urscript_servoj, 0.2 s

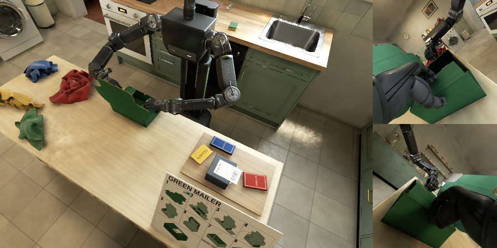R joints 28 58 -33 89 134 -65 -83, 481 -224 898, 10 58 -80, 14 79 59, 25, tips 13 25 103, 17 61 105, 4 64 105, -10 68 102, -23 70 92. L joints 54 38 -64 97 106 -47 -51, 490 9 895, 3 -40 -91, -7 91 -41, 44, tips 12 -11 104, 17 -68 105, 3 -68 105, -10 -68 102, -23 -69 92. Torso joints 691. Base. Camera 1068 487 1769, -54 -24 -81, -47 88 5
servoj([0.4809, 1.0043, -0.5718, 1.5556, 2.3355, -1.1299, -1.4568]) # right
rq_move(176) # right
set_thumb([0.013, 0.025, 0.103]) # right
set_index([0.017, 0.061, 0.105]) # right
set_middle([0.004, 0.064, 0.105]) # right
set_ring([-0.010, 0.068, 0.102]) # right
set_little([-0.023, 0.070, 0.092]) # right
servoj([0.9408, 0.6697, -1.1229, 1.6886, 1.8427, -0.8225, -0.8909]) # left
rq_move(116) # left
set_thumb([0.012, -0.011, 0.104]) # left
set_index([0.017, -0.068, 0.105]) # left
set_middle([0.003, -0.068, 0.105]) # left
set_ring([-0.010, -0.068, 0.102]) # left
set_little([-0.023, -0.069, 0.092]) # left
set_torso([0.691])
set_base([0.000, 0.000, 0.0000])

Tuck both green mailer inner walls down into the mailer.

servoj([0.6266, 1.0204, -0.7055, 1.6157, 2.1550, -1.1277, -1.2942]) # right
rq_move(99) # right
set_thumb([0.012, 0.008, 0.104]) # right
set_index([0.018, 0.072, 0.105]) # right
set_middle([0.004, 0.068, 0.106]) # right
set_little([-0.023, 0.069, 0.092]) # right
servoj([0.9660, 0.6598, -1.1461, 1.6860, 1.8139, -0.8389, -0.8581]) # left
set_middle([0.003, -0.068, 0.106]) # left
set_little([-0.023, -0.070, 0.092]) # left
set_base([0.000, 0.000, 0.0002])
